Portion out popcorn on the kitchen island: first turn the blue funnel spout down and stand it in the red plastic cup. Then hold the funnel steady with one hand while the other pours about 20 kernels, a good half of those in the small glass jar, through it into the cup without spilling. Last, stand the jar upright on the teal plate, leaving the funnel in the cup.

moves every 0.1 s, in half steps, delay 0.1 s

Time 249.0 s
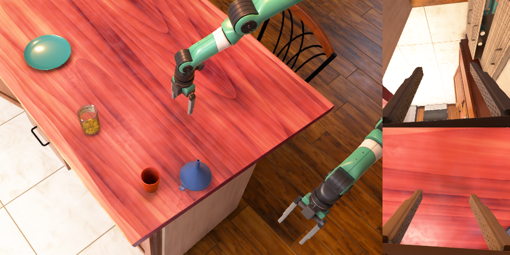C559 R510824469500600500566500425080e551720480 L598823350464588468566500425080e664752408

hold
E497491
E488468
E476434
E463399
E454372
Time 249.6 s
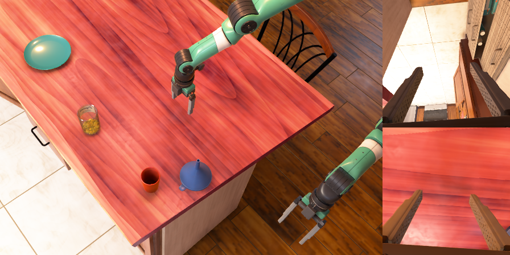C559 R510824469500600500566500425080e551720480 L598823350464588468566500425080e664752408

E449359
E450361
E456379
E467410
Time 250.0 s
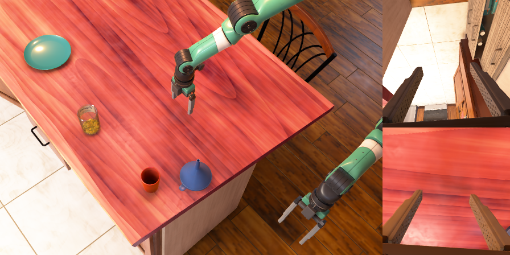C559 R510824469500600500566500425080e551720480 L598823350464588468566500425080e664752408

hold
hold
hold
hold
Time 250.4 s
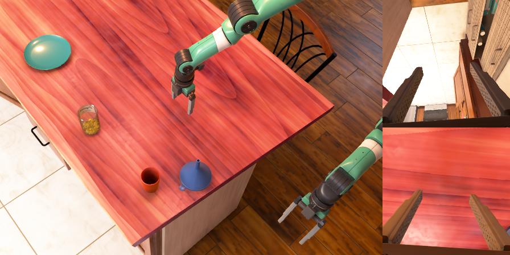C559 R510824469500600500566500425080e551720480 L598823350464588468566500425080e664752408

hold
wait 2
E505504
E523521
E554548
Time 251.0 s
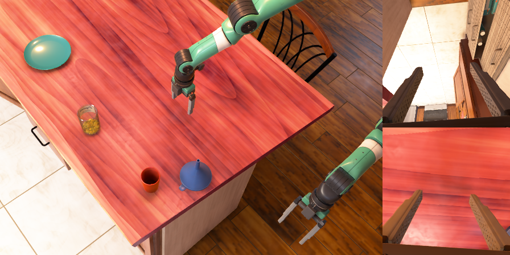C559 R510824469500600500566500425080e551720480 L598823350464588468566500425080e664752408

E589580
E621608
E642627
E650634
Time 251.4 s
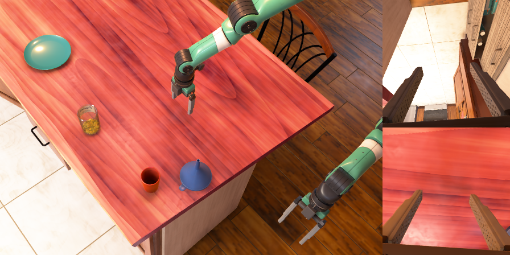C559 R510824469500600500566500425080e551720480 L598823350464588468566500425080e664752408

E642628
E621609
E588579
hold
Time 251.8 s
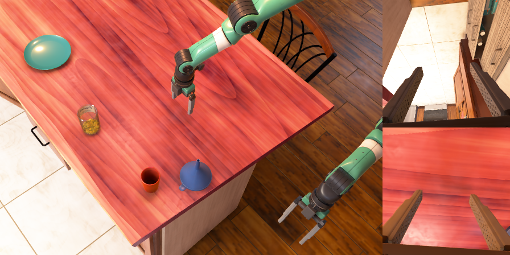C559 R510824469500600500566500425080e551720480 L598823350464588468566500425080e664752408

hold
hold
hold
hold
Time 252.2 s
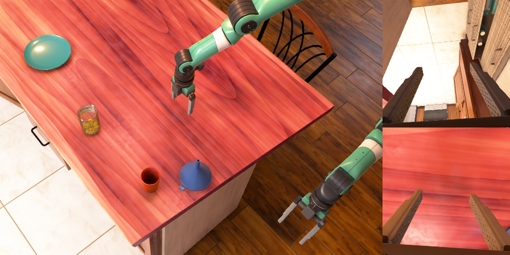C559 R510824469500600500566500425080e551720480 L598823350464588468566500425080e664752408

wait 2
R477494490498498509470 L497498500502498504460
R449486477494498519500 L494496500505496507460
R416472456491496532500 L490492499511492515460
R401460443490494536500 L484488500514488520460
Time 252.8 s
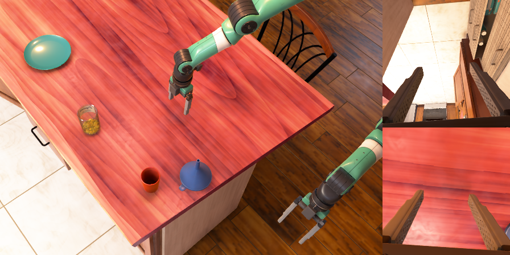C559 R506823468496600499566502425076e552720480 L597823350463587469567502425079e664752408

R407448430491490535500e514512481 L482482500519486527466
R423442425491488529500e514512478 L480480501521484531500
R435440417492488527500e514508475 L479478500522482533500
R436436409488486532500e518512476 L477476502524482534500
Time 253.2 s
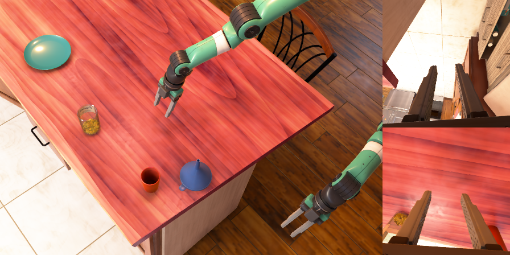C559 R489814455475596492569512429050e553721477 L594820350451583475571522433030e665752407

R442432402487486534500e528524477 L476472500525480535500
R455430397485484535500e534532479 L477468502527482536500
R482446405482484530500 L477468502528480535500
R513468418478482526500 L479464500528482535500
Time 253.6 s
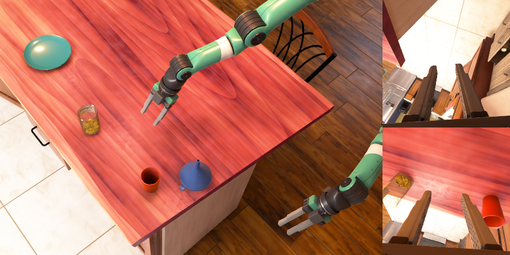C559 R481803441459590483572520433050e557724473 L590816350438576480571543445030e667753407

R542488433474482517500 L480464501528482535500
R562492438473482516500 L482464503529484536500
R575488441473482513500 L480462504529484536500
R583484445474482512500 L479462503531484535500
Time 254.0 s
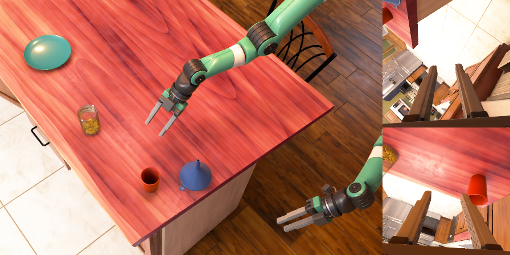C559 R487799426450579465576520438050e569736474 L586809351424563485564569465030e668753406

R589480447474482509500 L482458503531484535500
R589476450475482507500 L482458503531484535500
R590474451476482506500 L485456502531486535500
R589474453478482504500 L483456504532488533500
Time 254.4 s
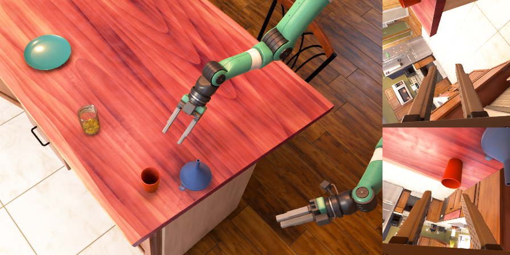C559 R500795418451571450581516443050e583746479 L583802351414550487552584482030e669753406

R590472454479482503500 L483454501532488533500
R592470455479482503500 L483452501532488533500
R592470458482482503500 L486452501532488533500
R592470458482480503500 L487450499532490536500
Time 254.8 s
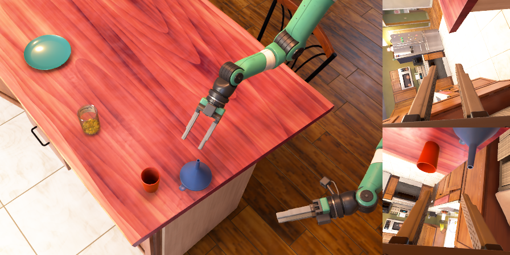C559 R518790409455561435587511451050e594751483 L580793351406532489532595506030e669753406

R592468458483480501500 L487450499532490536500
R592468461482480500500 L489450498532490536500
R594468460484478500500 L489448498534492535500
R594468462484478500500 L490448496534492535500
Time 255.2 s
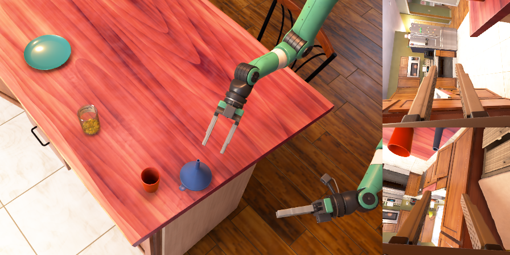C559 R532785403462555426591508459050e602754487 L578786351402516488513596524030e669753406

R595468461486476498500 L490446494534492535500
R595468464484478497500 L492446493532492533500
R594470465486476498500 L494446492532494536500
R591472468487478497500 L494446489532494536500
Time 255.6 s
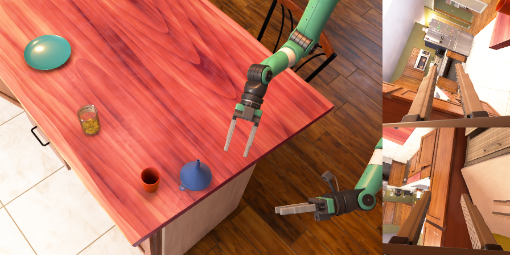C559 R551779395474547416596504473050e608754491 L576775350401497484490589545030e669752405

R586474471489478498500 L494448489532494536500
R578478475490480496500 L494448489534494535500
R564482481491482498500 L496450489534494535500
R547486485493486499500 L495450488534494535500
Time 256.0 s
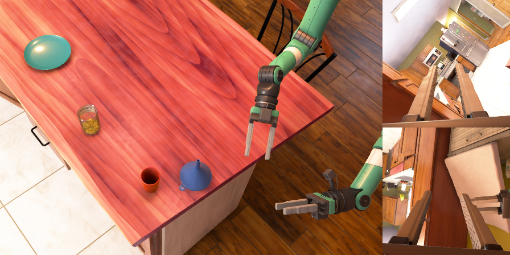C559 R564775391484542411599501483050e611755493 L575767348404481479472576559030e667752405

R531490492 L496454486531496532500
R515496495 L495458488529496528500
L498468490523498523500
L497478495515498516500
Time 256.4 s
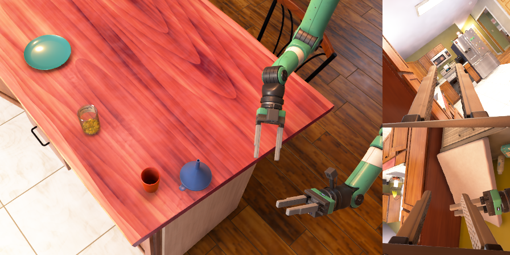C559 R571773389490540409599500489050e612755494 L574758346410467470456554572030e666752405

L498488496508498509500
L498494499
L500498500502500501500
hold
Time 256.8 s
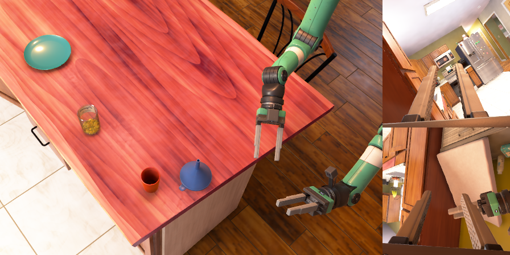C559 R571773389490540409599500489050e612755494 L574756345413464468453548574030e665752405

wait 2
R500504500 L500504500
R500514500e498516499 L500516500e500516500
R500530500e498532499 L500530500e500532500
R500548500e500548500 L500548500e500548500
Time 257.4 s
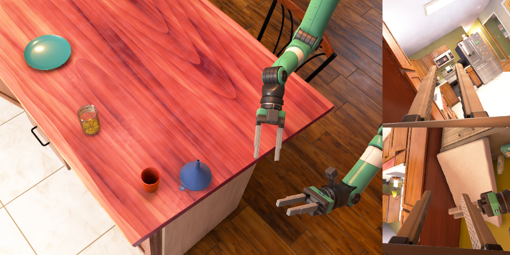C559 R571773389490539409599500489050e612755494 L574757345413464468453547575030e665752405

R500560500e500552500 L500558500e495550496
R500562500e500552500 L500562500e494550495
R502558501e500552500 L500556500e497550497
R500554500e500552500 L500556500e498550499
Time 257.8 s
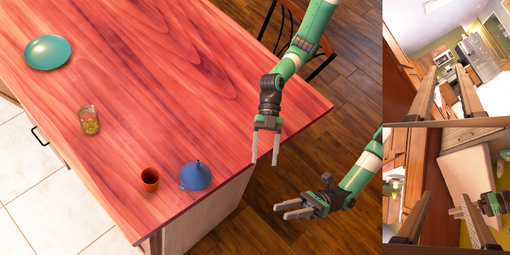C559 R571783389490540409599500489050e612764494 L574766345413464468453547575030e664760405

R500552500e500552500 L500552500e500552500
R500550500e498552499 L500552500e500552500
R500550500e498552499 L500550500e500552500
R500548500e498552499 L500550500e500552500
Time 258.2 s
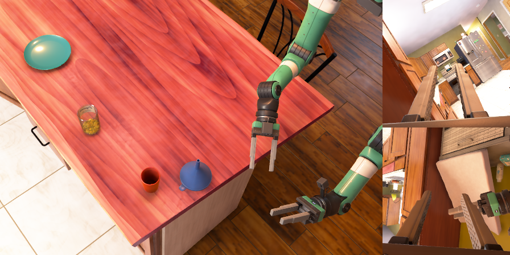C559 R571793389490540409599500489050e612773495 L574776345413464468453547575030e664769404

R500550500e498552499 L500552500e500552500
R500550500e498552499 L500550500e500552500
R500548500e498552499 L500548500e502552501
R500538500e498550499 L500538500e505554507
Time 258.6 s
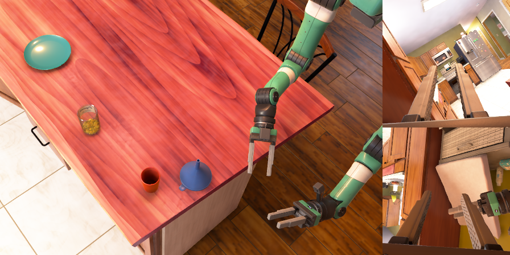C559 R571801389490540409599500489050e612782495 L574785345413464468453547575030e664778404

R500524500e498536499 L500524500e505538507
R500510500
hold
hold
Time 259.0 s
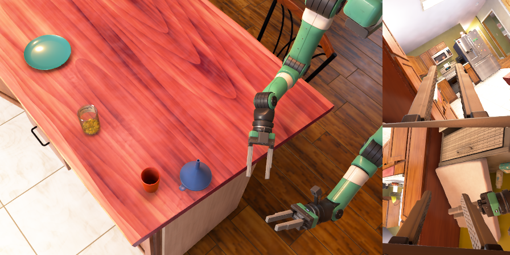C559 R571806389490540409599500489050e612789494 L574790345413464468453547575030e665786405

hold
hold
B500497501
B501490505
B502480511
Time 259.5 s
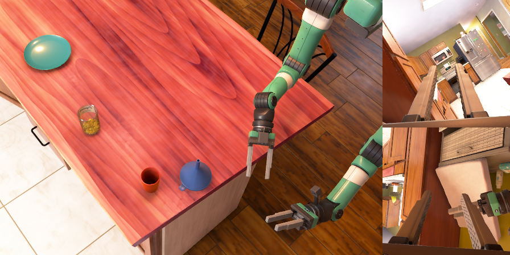C559 R571806389490540409599500489050e612789495 L574790345413464468453547575030e665785405

B503469517
B505459521
B506450526
B507442530
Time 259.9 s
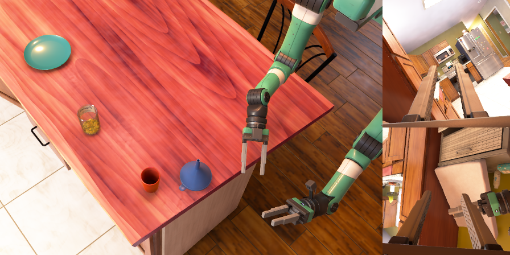C559 R566807393494540408600500493050e602789500 L571790350414464464450547573030e659785414

B507435534
B508431536
B509428538
B510426539
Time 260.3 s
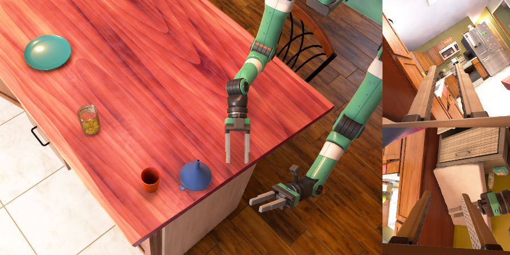C559 R553807403502540408600500502050e580789513 L562790360417464457444547568030e644785431

B510425539
B509427538
B509431536
B508436534
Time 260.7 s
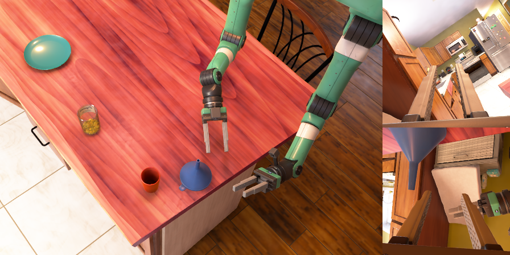C559 R537807412512540409599500513050e552789525 L550790371423464448437547561030e625785450

B507441531
B506448527
B505457522
B504467517
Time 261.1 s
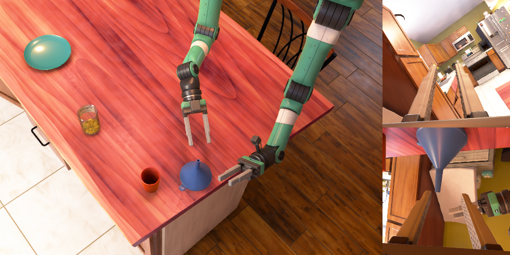C559 R523807419520540410598500522050e528789532 L540790379427464441432547556030e607785465

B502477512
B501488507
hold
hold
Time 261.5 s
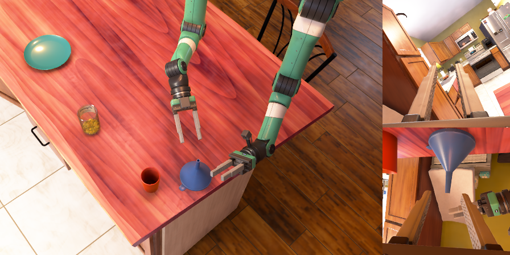C559 R517807421523540411597500525050e518789534 L535790382430464439429547553030e599785470

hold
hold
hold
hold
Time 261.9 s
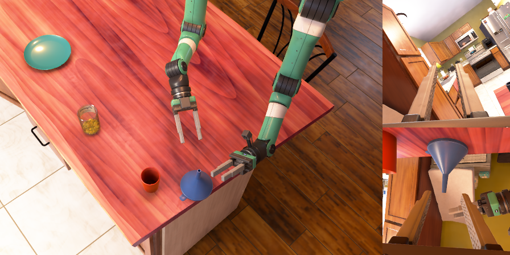C559 R517807421523540411597500525050e518789534 L536790382430464439429547553030e599785470

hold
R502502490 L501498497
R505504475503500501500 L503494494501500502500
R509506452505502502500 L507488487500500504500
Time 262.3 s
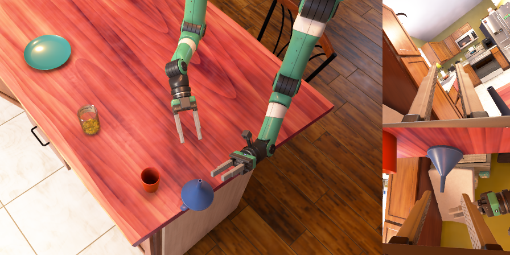C559 R517807421523540411597500525050e518789534 L536790382430464439429547553030e599785470

R512510430508502502495 L510482481501498506500
R517514409511502503500 L513478477502498508500
R519518395513502502500 L515474474503498510500
R520520392513502502495 L515476474502498508500
